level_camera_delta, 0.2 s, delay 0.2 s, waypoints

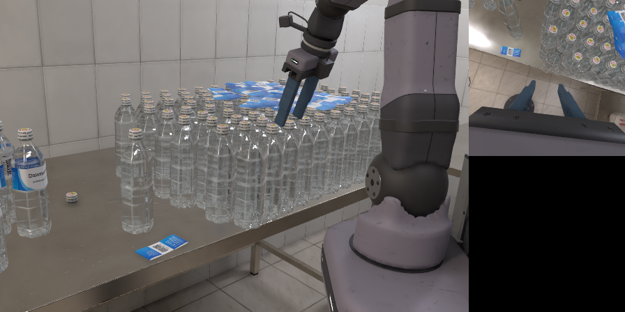R 136 228 1026, -21 93 32, 66 -11 74, 59. Camera 562, 1 31 95, 100 -4 0

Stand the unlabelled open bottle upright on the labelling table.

R452489536515539519497
